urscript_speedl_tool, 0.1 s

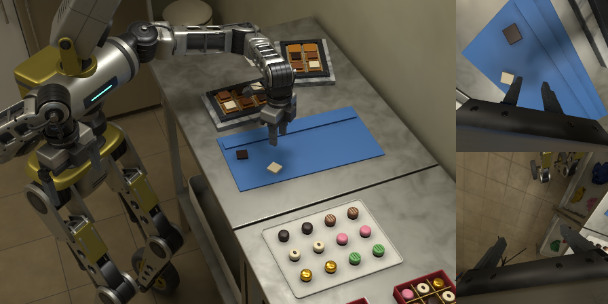R -360 1014 989, 0 100 0, 59 0 81, 110. L 82 1258 1378, -1 100 0, 55 0 84, 39. Base. Camera 1329, -3 69 72, 100 4 0

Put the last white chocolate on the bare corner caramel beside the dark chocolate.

speedl(in_tool([0.000, 0.000, 0.000, 0.00, 0.00, 0.00]), a=5) # right
rq_move(0) # right
speedl(in_tool([-0.087, -0.189, 0.034, 0.00, -0.06, 0.35]), a=5) # left
rq_move(164) # left
set_base([0.000, 0.000, 0.00])
